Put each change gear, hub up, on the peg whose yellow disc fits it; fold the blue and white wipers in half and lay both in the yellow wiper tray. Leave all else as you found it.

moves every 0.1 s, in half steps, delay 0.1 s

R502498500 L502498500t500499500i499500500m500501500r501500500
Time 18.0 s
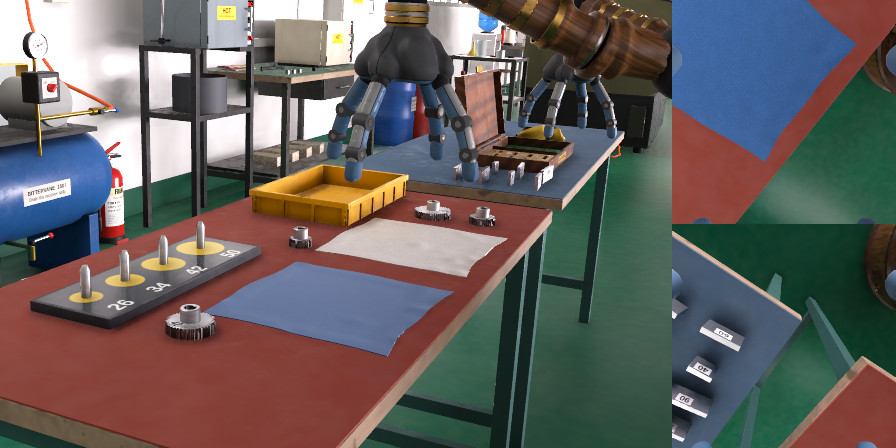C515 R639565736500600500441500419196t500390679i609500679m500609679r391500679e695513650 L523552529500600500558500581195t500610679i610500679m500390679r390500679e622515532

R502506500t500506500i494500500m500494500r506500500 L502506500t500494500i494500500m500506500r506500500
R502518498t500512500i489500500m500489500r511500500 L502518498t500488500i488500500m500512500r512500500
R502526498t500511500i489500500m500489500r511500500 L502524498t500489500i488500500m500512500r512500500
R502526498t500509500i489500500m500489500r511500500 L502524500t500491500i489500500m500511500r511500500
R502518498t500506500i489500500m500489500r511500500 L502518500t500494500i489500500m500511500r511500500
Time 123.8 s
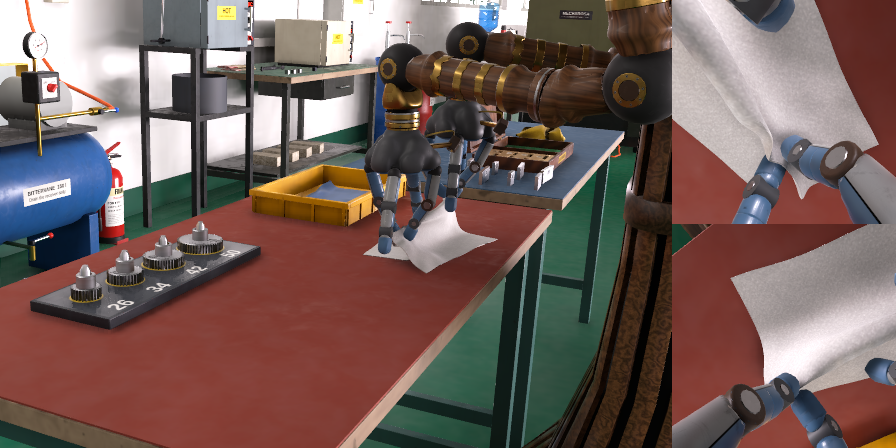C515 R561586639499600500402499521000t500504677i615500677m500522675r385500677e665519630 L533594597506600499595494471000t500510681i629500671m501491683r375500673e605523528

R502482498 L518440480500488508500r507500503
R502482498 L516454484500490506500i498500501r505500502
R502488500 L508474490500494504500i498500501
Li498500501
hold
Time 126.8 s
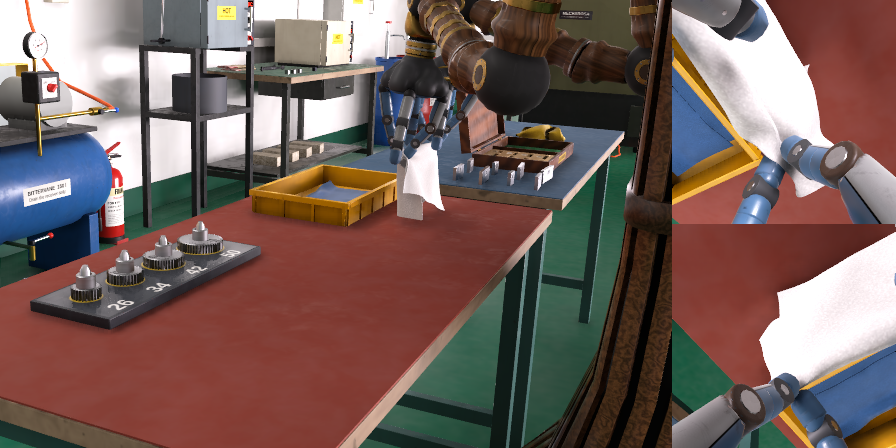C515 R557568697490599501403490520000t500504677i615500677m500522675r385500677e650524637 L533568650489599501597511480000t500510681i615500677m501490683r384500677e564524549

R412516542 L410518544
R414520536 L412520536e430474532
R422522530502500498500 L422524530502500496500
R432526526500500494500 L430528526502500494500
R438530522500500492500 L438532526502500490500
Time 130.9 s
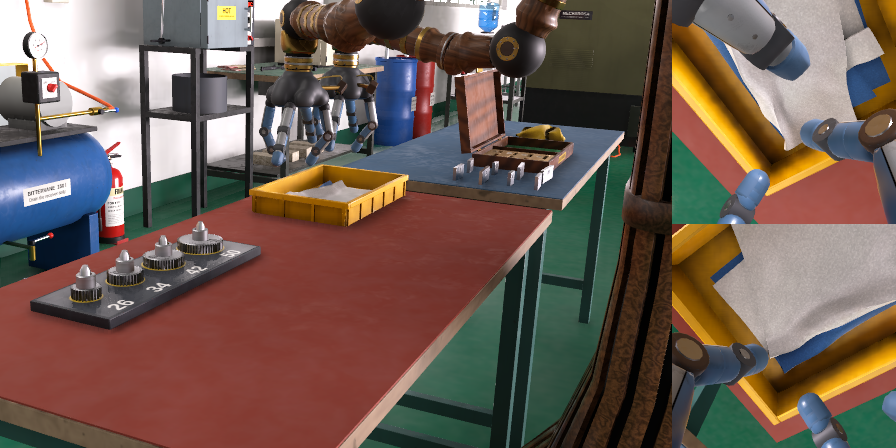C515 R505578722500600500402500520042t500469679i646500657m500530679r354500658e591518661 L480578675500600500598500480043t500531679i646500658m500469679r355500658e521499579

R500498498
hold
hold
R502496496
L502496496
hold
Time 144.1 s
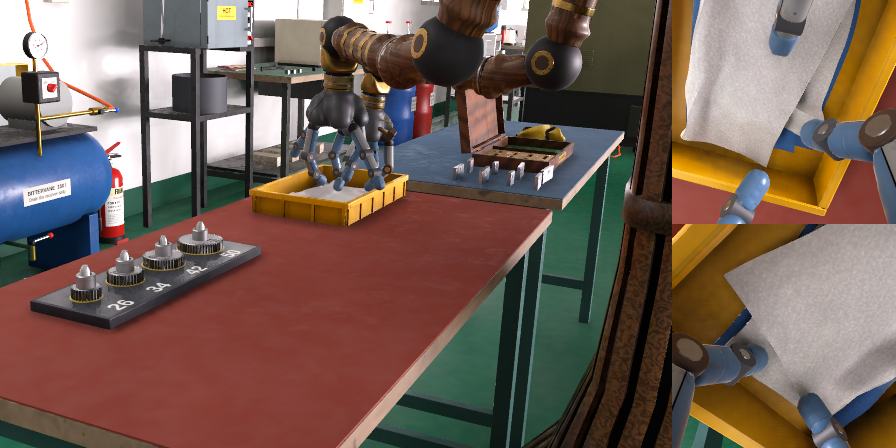C515 R515600723486599505406485531042t500469679i646500657m500530679r354500658e607523655 L501586665499600506581497558043t500531679i646500658m500469679r355500658e543516565

L484498494498536506500
L484496494498534508500
R502500496500498502500 L482496494498534508500
R502500496500492502500 L484496494498534506500
R500500494500488500500 L486498494496534506500
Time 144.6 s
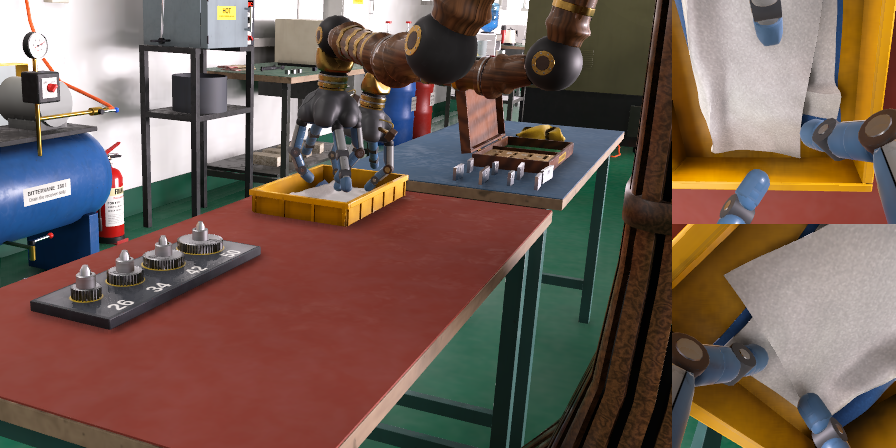C515 R515600723485599505406484530042t500469679i646500657m500530679r354500658e607523655 L495585665494600505596504527043t500531679i646500658m500469679r355500658e541515565

R500500494500486500500 L484498492496534508500
R500500494500484500500 L484498492498534508500e484496492
R500500494500484500500 L484498494498534508500
R502500494500484500500 L482498494498534508500
R502500494500484502500 L484496494498534506500
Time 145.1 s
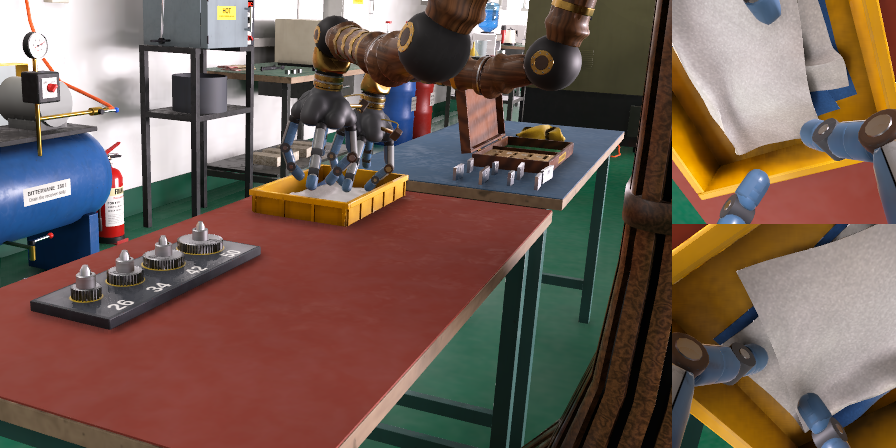C515 R514600722485599502403485517042t500469679i646500657m500530679r354500658e607523655 L491585663489599505599511494043t500531679i646500658m500469679r355500658e538514563

R502500494500484502500 L484496494498534506500
R502500494500484500500 L486498494498534506500
R502500494500484500500 L486498492498530506500
R502500494500484500500 L490498494498522506500
R502500494500486500500 L492498496498516504500
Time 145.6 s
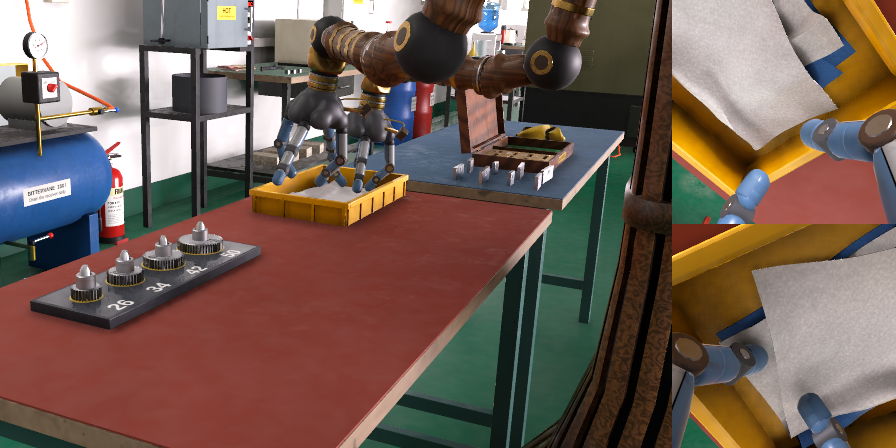C515 R514600721485599500401485501042t500469679i646500657m500530679r354500658e607523656 L486585662485599507592516464043t500531679i646500658m500469679r355500658e536514561

R502500496500492502500 L498498498500508502500
hold
hold
hold
L496512498500500498500t500494499m500505500
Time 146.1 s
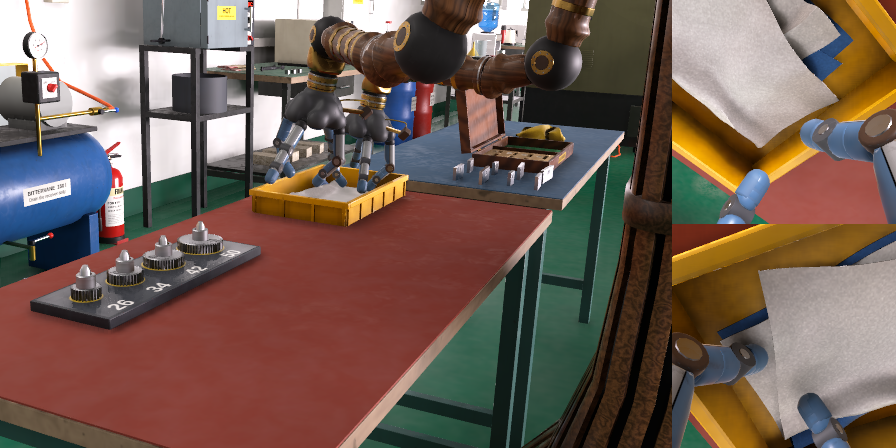C515 R514600720484599499401484496042t500469679i646500657m500530679r354500658e607523656 L485585662484598507590518459043t500531679i646500658m500469679r355500658e536514560

L492526500498500496500m500510500
L490534500498500496500t500494500m500505500
L490536500500500496500t500496500m500505500
L496534498500500498500t500496500m500503500
L498528498t500498499m500505498
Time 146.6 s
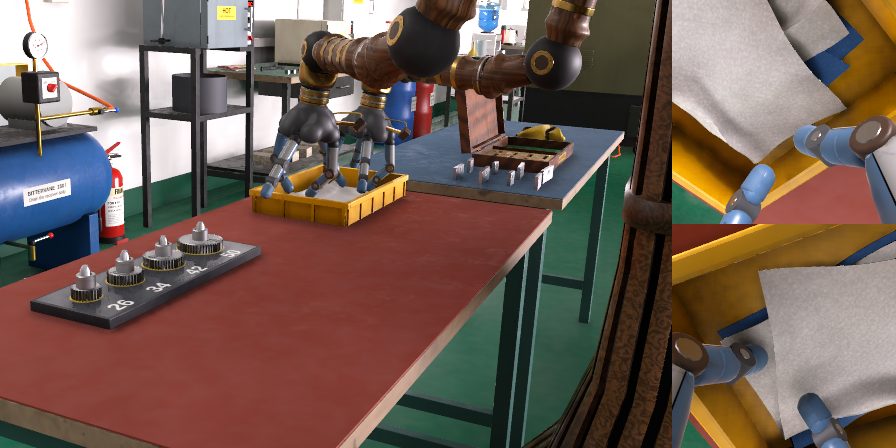C515 R514600720484599499401484496042t500469679i646500657m500530679r354500658e607523656 L483593663487599506590514459028t500524679i646500658m500476679r355500658e534512563

L500526498t500492496i495500504m500514493r505500504
Rt500498502 L500526498t500499500i500500499m500502499r499500500
L502522498t500495498i497500503m500507497r503500503
L502514496t500492496i494500505m500511494r507500505
Rt500498501 L508508496t500502502i502500498m500495503r499500499
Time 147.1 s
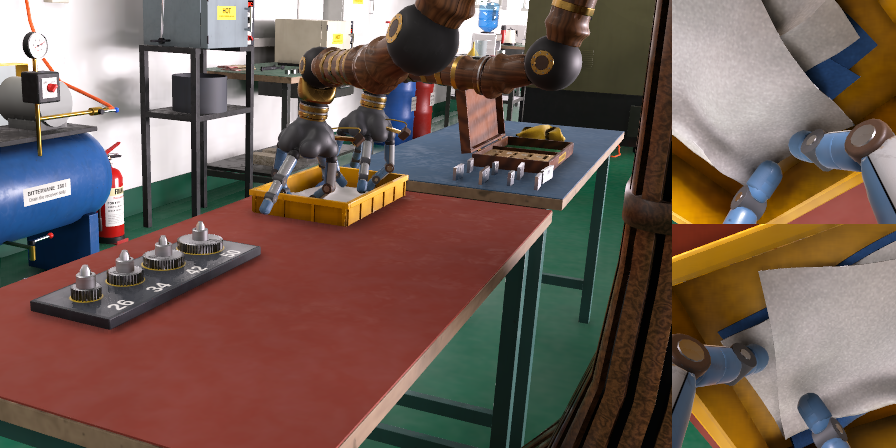C515 R515600720484599499401484496041t500470679i646500657m500530679r354500658e607523656 L483601663487599506590514459013t500518677i644500659m500485675r356500659e534512565

R500502496 L514504494t500502501i501500499m500497502r498500498
L518502492t500507504i506500495m500489506r494500495
L518498490
L520498488
L522500488r499500499
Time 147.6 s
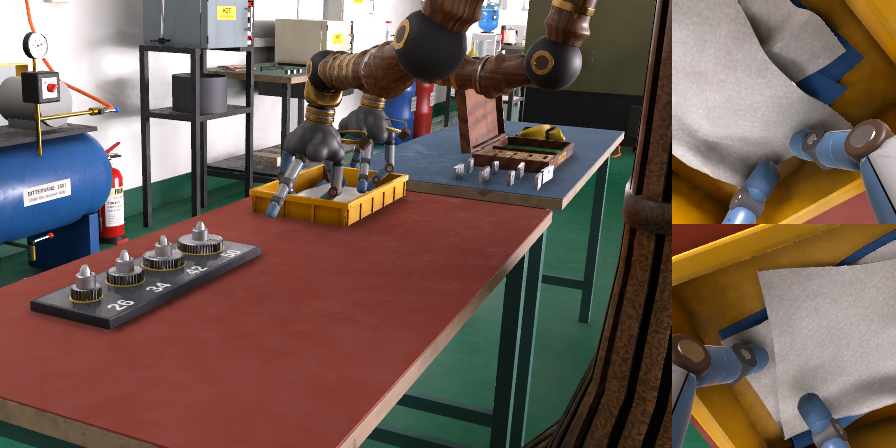C515 R514600720484599499401484496041t500470679i646500657m500530679r354500658e607523656 L487602661487599506590514459020t500520678i646500658m500481678r355500658e536514563

Rt500497500 L520500488
L520498490
L520496490
L516490492
R502500498 L508476496
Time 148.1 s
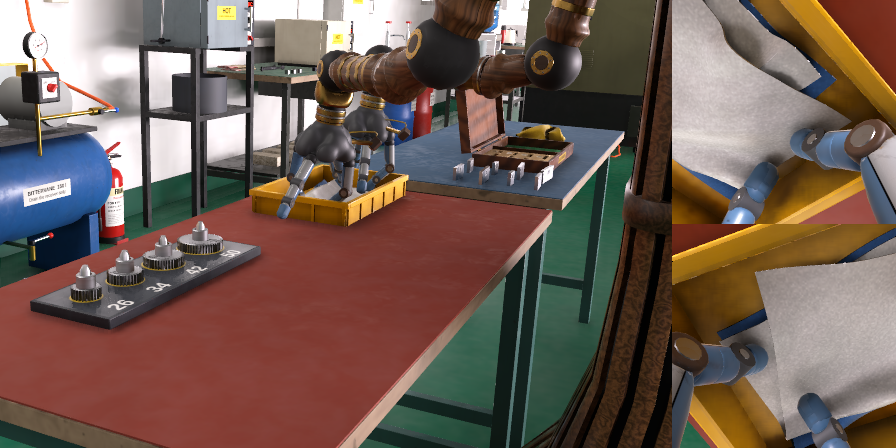C515 R514601720484599499401484496042t500469678i646500657m500530679r354500658e607523656 L492601659487599506590514459021t500521679i646500657m500480679r354500657e541516559

L500460498e488496498
L492444500
L488434502
L490442504
Rt500498502 L492456502
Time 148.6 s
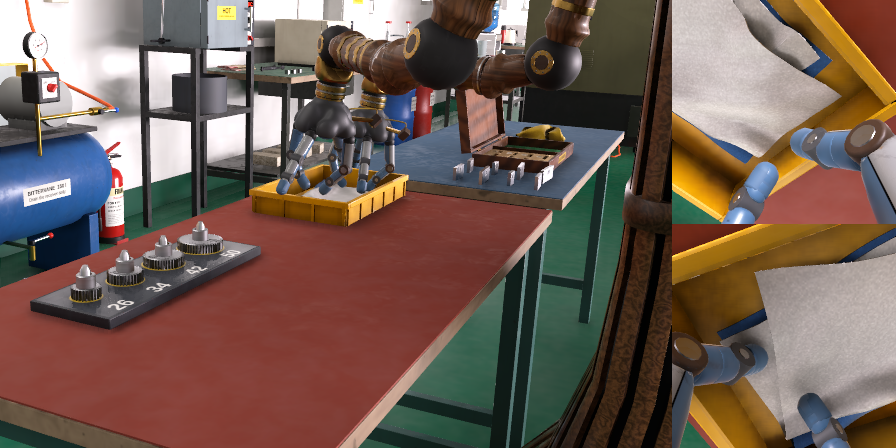C515 R514601720484599499401484496042t500469678i646500657m500530679r354500658e607523656 L491588659487599506590515459021t500521679i646500657m500480679r354500657e540516558

L496476500
hold
hold
hold
hold
R502490498 L504498498500494498500
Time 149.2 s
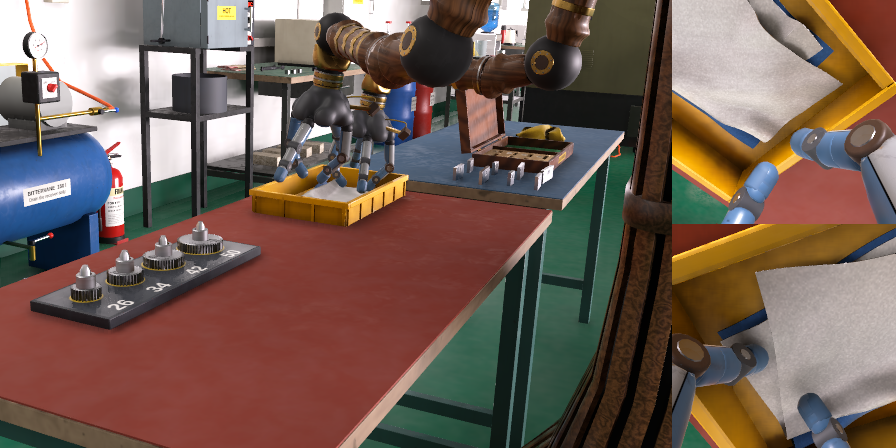C515 R514600720484599499401484496041t500470679i646500657m500530679r354500658e607523656 L490584660487599506590514459021t500521679i646500657m500480679r354500657e538515559

R502478498t500497501 L506498500500486498500
R500466498t500499500 L510498500502478496500
R500460496t500501499 L514498500502472496500
R502460494500498500500t500502499 L516498500502468494500
R504466492500496498500 L516498502504466494500
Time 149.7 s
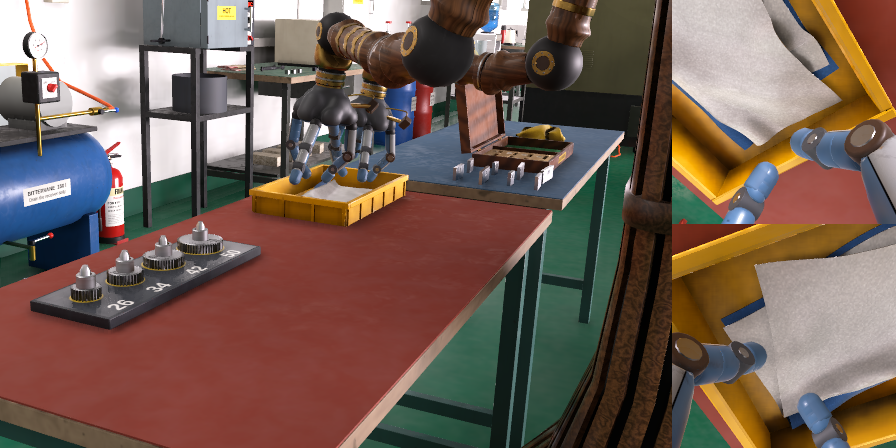C515 R514593720484599499401484496043t500468680i646500657m500530679r354500658e608523655 L492584660489599504597511477021t500521679i646500657m500480679r354500657e539515560

R506478490500488498500 L516498502504466494500
R506488488500482500500 L516498500502466494500
R508496482500478498500 L516498500502464494500
R510498478502474498500 L516498502502464494500
R510498476502472500500 L516498502502466494500
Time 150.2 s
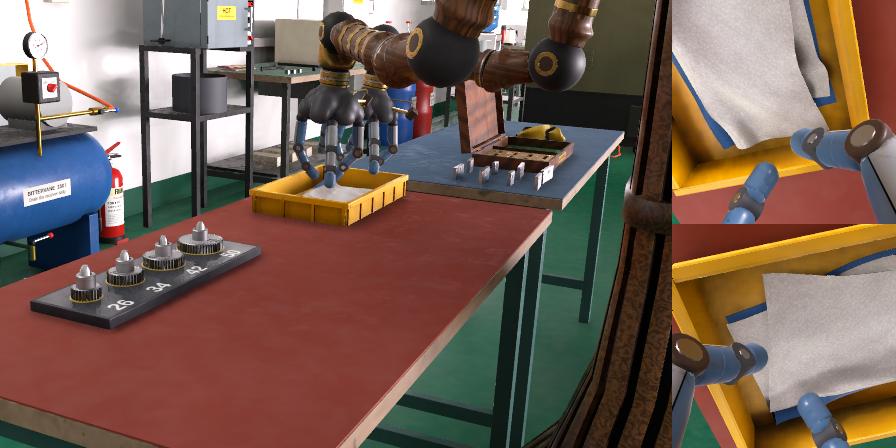C515 R516589717486599497403485481042t500469679i646500657m500530679r354500658e609524655 L497584661494600504599506511021t500521679i646500657m500480679r354500657e541516562

R512498476500472500500 L514498500504466494500
R512498476500472498500 L516498500504466494500
R512498478500474498500 L516498500502466494500
R510498478500474498500 L516498502502466494500
R510498476500472498500 L516500502502466494500
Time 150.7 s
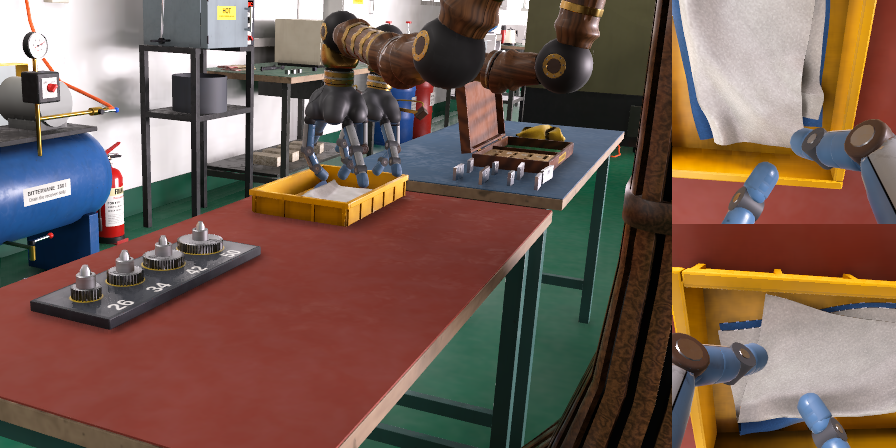C515 R519589711487599494411486456042t500469679i646500657m500530679r354500658e612524653 L501583662498600505590499543021t500521679i646500657m500480679r354500657e543516563

R512498476500472498500 L516498500502464494500
R512498478502474498500 L516498500502464494500
R512498478502474500500 L516498500504466496500e502502498
R512500476500472500500 L516498500504466496500
R510500478500474498500 L516500500502466494500
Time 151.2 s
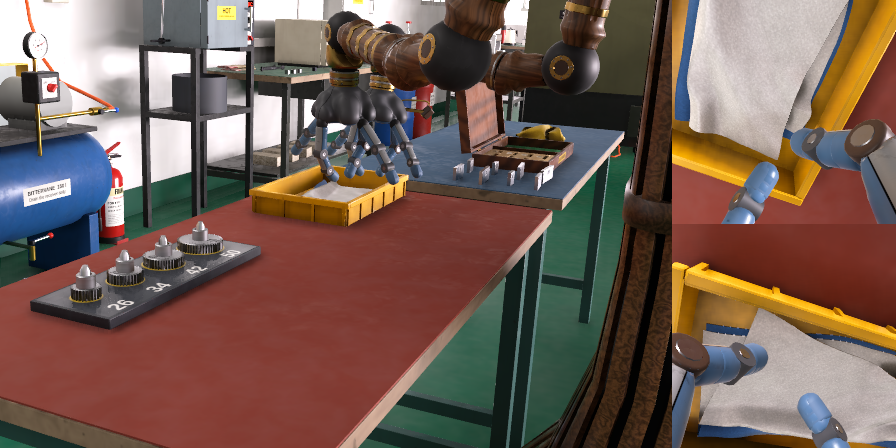C515 R522589705490599492426488434042t500469679i646500657m500530679r354500658e615525651 L505583663501600507570494571021t500521679i646500657m500480679r354500657e546517563

R508500480500476498500 L516500502502466494500
R506502484500480498500 L512500502502466494500
R506506486500486500500 L512504502504468494500
R502514486500494500500 L514514504502478496500
R500522486 L514526508502488498500
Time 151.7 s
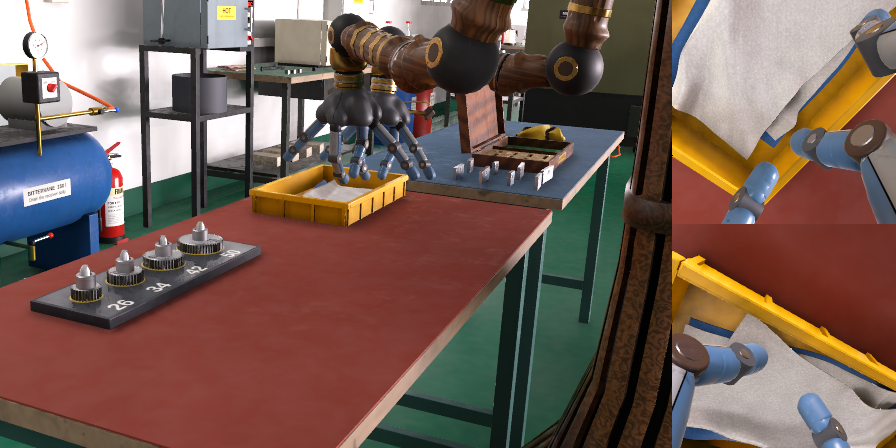C515 R524591701493599491439488421042t500469679i646500657m500530679r354500658e616525650 L509585665505599510544489589021t500521679i646500657m500480679r354500657e549518562

R498526488 L512538514
R498526488 L510546514
R498524488 L506542508
R498522490 L502536502
R498516492 L502528498
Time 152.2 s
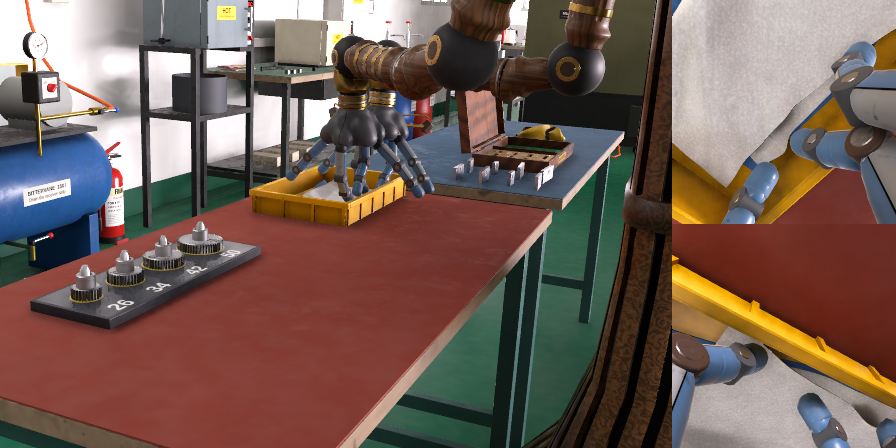C515 R523598698493599491439488421042t500469679i646500657m500530679r354500658e617525649 L511596668505599510541489590021t500521679i646500657m500480679r354500657e549517565

R500512496 L502522496
R502510498 L502516496
R502508500 L500514498
R502504506 L500508496
R504502514 L500500494
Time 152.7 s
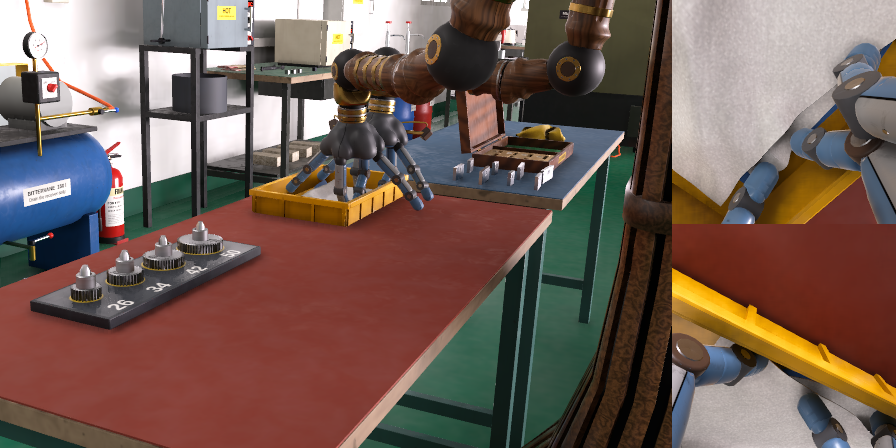C515 R523601698493599491439489421041t500470678i646500657m500530679r354500658e617525649 L511601668505599510541489590021t500521679i646500657m500480679r354500657e549517565

R506502518 L498498494
R508500518 L498498494
R508500520t500497501 L500498494
R506500522t500496502 L500498494
R506500520 L500498494
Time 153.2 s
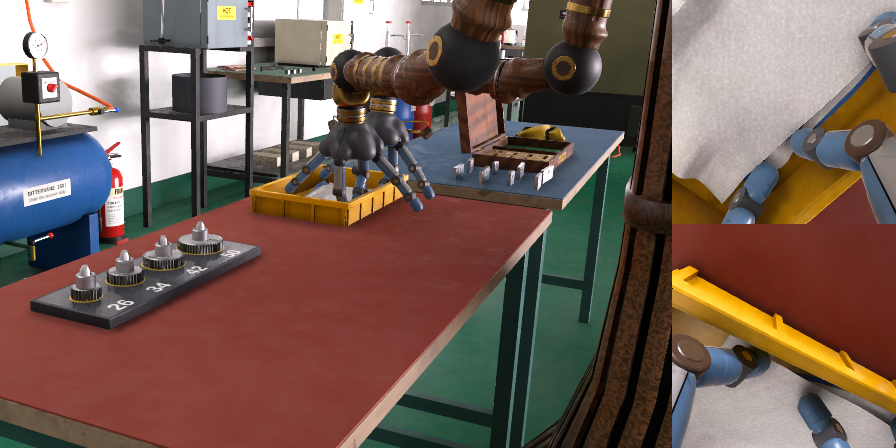C515 R524602703493599491439488421039t500472678i646500657m500530679r354500658e615525651 L511601667505599511541488590021t500521679i646500657m500480679r354500657e549518564

R506498518t500495502 L498496494
R504488510 L500486496
R502474502t500495502 L500474496
R502462500t500499500 L500462496
R504454502t500502499 L500454494
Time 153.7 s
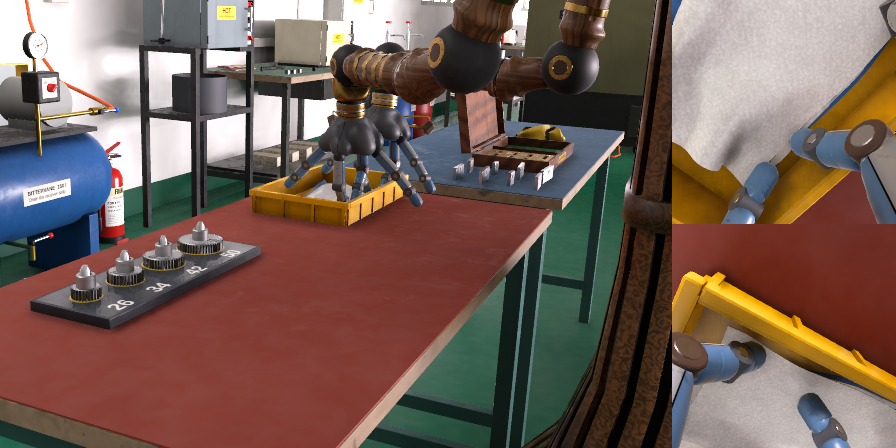C515 R525598706493599491439488421044t500467680i646500657m500530679r354500658e615525652 L510598666505599511541488590021t500521679i646500657m500480679r354500657e550518563

R504442506 L498444490
R504436508 L496438488
R504446506 L496446488
R504462504 L498462492
R502480502 L500480496
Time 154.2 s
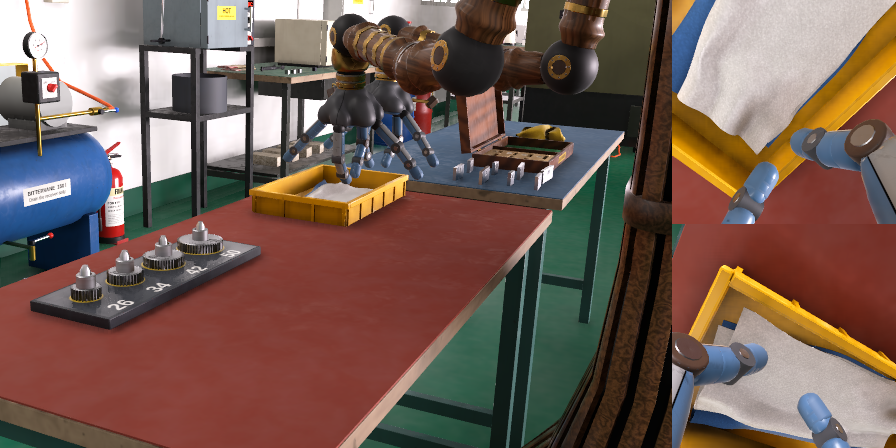C515 R526584708493599491439488421042t500469679i646500657m500530679r354500658e614525652 L510583664505599511541488590021t500521679i646500657m500480679r354500657e550519562

hold
hold
hold
R500512490 L496488488496500502500t500503500m500496500
R496530484 L492478480494500504500t500508500m500491500
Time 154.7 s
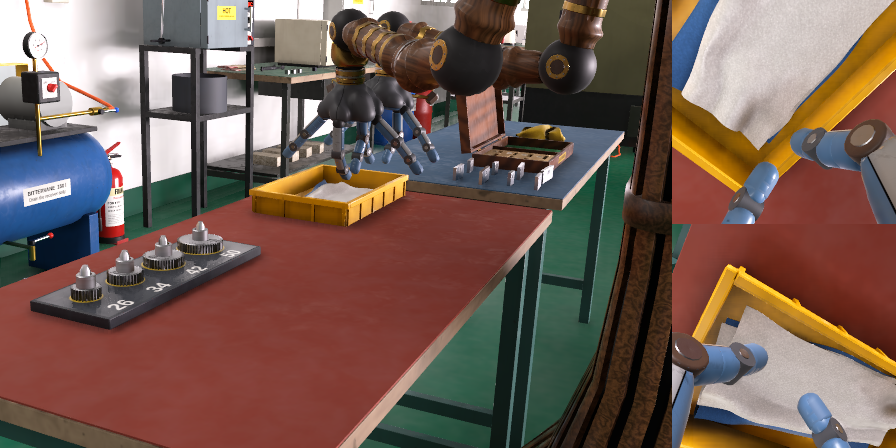C515 R526583709493599491439488421042t500469679i646500657m500530679r354500658e614525652 L509582664505599510541489590022t500521679i646500657m500480679r354500657e550519562

R494546476 L486466472490500504500t500509500m500490500
R492554474 L482460464488500504500
R494550480 L482464468490500504500
R498540490 L488474476492500504500
R500530494 L494486488494500502500
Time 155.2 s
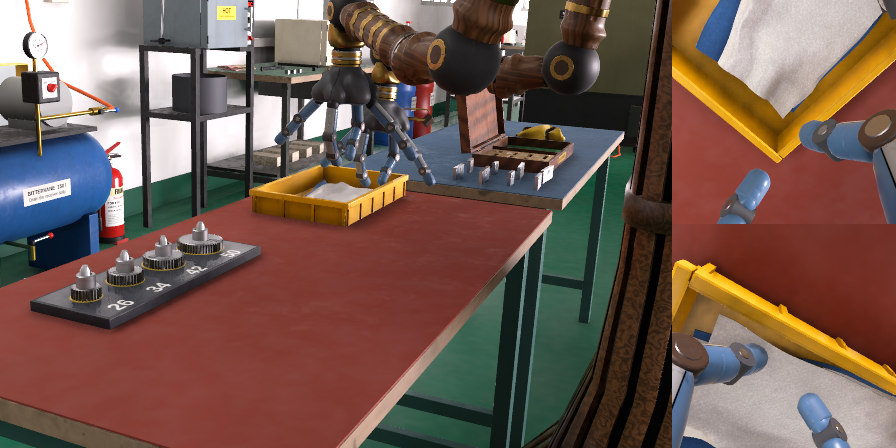C515 R524596704494599491439489421042t500469679i646500657m500530679r354500658e615525651 L505573656501600502542498591041t500530679i646500657m500470679r354500657e549518561

R502524496 L500494496
R502516498 L502498498
R502512500
R500506504
R498500508
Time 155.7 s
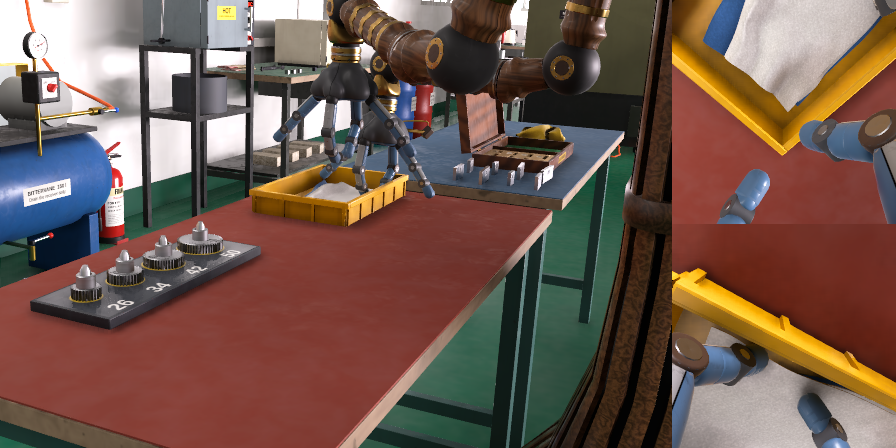C515 R524601704493599491439488421041t500470678i646500657m500530679r354500658e615525651 L505572655500600500542500591041t500530679i646500657m500469679r354500657e548518562

R498500510
R498498512
R500490508
R502480504t500498502
R502466502502500500500t500499501
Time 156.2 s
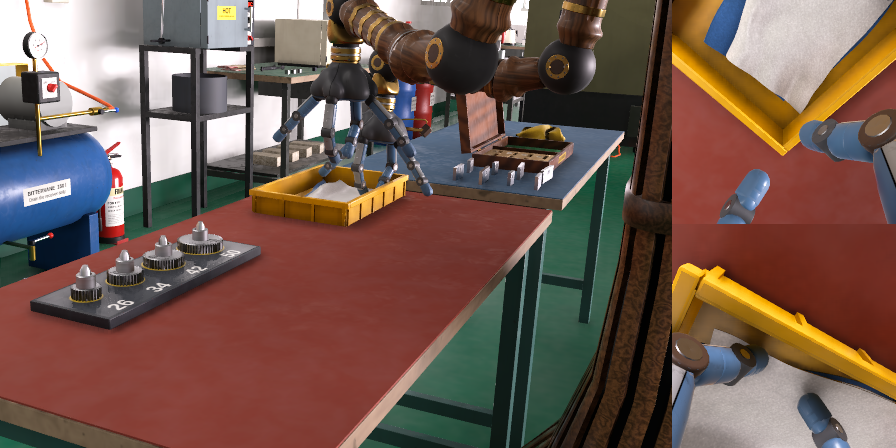C515 R523600707493599491439488421042t500469679i646500657m500530679r354500658e613525652 L504572656500600500542500591041t500530679i646500657m500469679r354500657e548518562

R506454502502500498500
R510438506504500496500t500501499
R516424512508500494500
R520416516510500492500
R520418518508500492500
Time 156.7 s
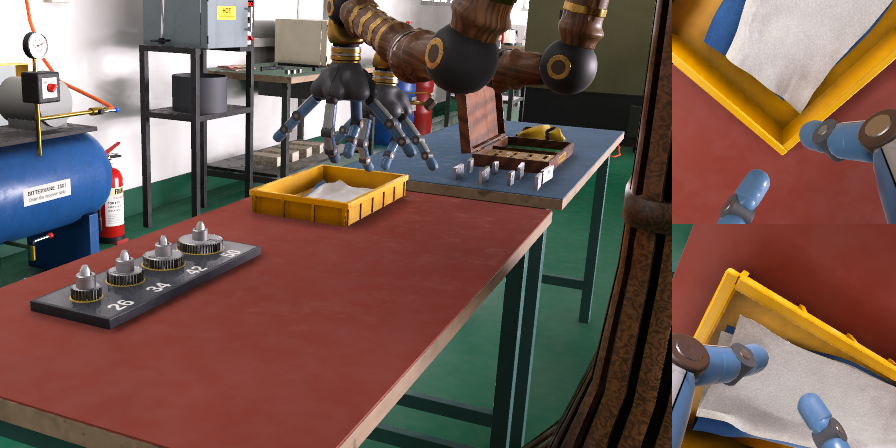C515 R526584710496600496439494421041t500469679i646500657m500530679r354500658e614525652 L504572655500600500542500591041t500530679i646500657m500469679r354500657e548518562

R516434514506500494500
R510456508504500496500
R504478504
R502492500
hold
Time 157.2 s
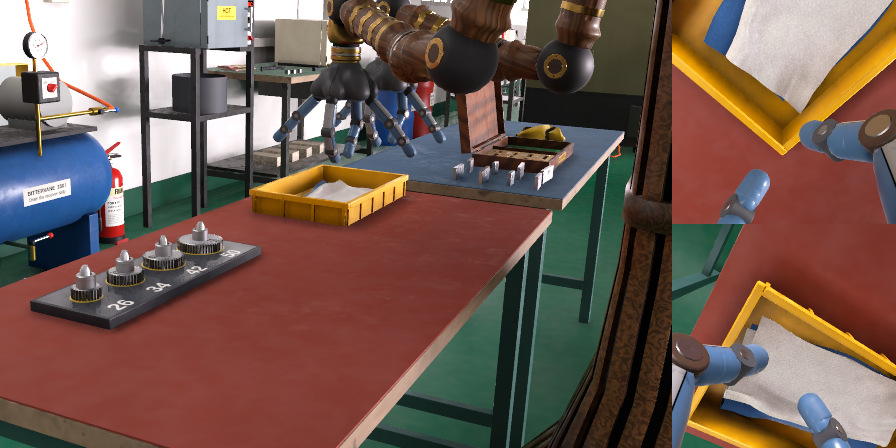C515 R529572713499600500439499421041t500470679i646500657m500530679r354500658e612524653 L504572655500600500542500591041t500530679i646500657m500469679r354500657e548518562

hold
hold
hold
hold
hold
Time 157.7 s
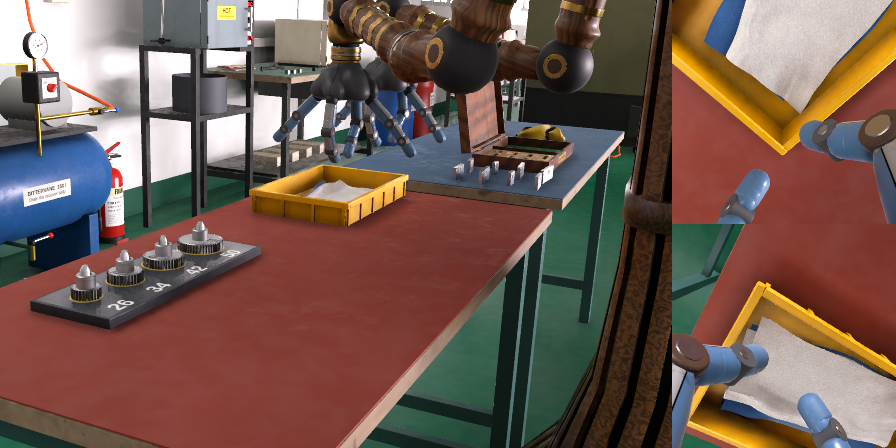C515 R529572713500600500439499421041t500470679i646500657m500530679r354500658e612524653 L504572655500600500542500591041t500530679i646500657m500469679r354500657e548518562

hold
hold
hold
hold
hold
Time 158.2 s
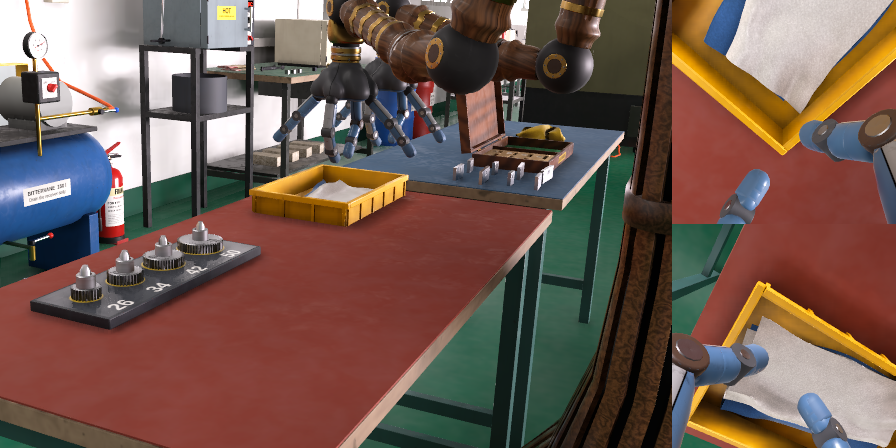C515 R529572713500600500439499421041t500470679i646500657m500530679r354500658e612524653 L504572655500600500542500591041t500530679i646500657m500469679r354500657e548518562

done
